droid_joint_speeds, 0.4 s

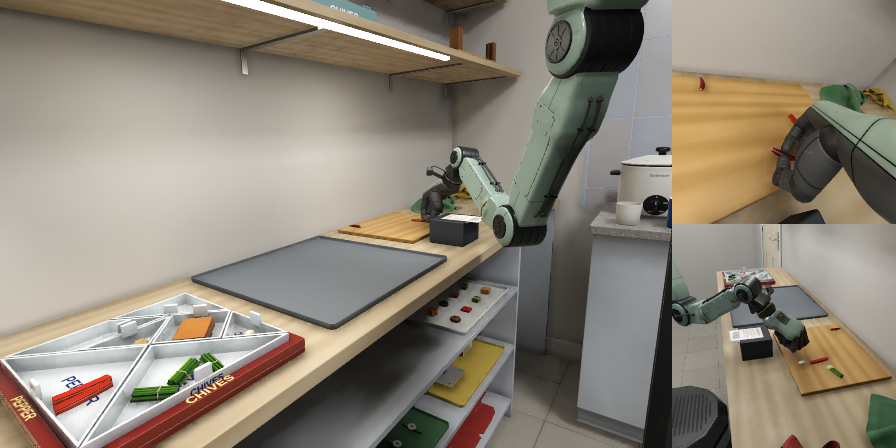R joints 44 22 99 12 -83 6, 584 -374 34, 17 18 -97, 74 -67 0, 0, tips 22 41 128, 25 66 131, 8 53 82, -13 49 73. Torso joints 578. Base. Camera -56 850 333, 64 -74 -21, -76 -64 -4

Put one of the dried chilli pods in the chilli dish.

[-0.01, 0.03, 0.07, -0.01, -0.09, 0.03, 1.00, 0.000, 0.000, 0.000, 0.000, 0.000, 0.000, 0.000, 0.000, 0.000, 0.000, 0.000, 0.000, 0.000, 0.000, 0.000, 0.000]
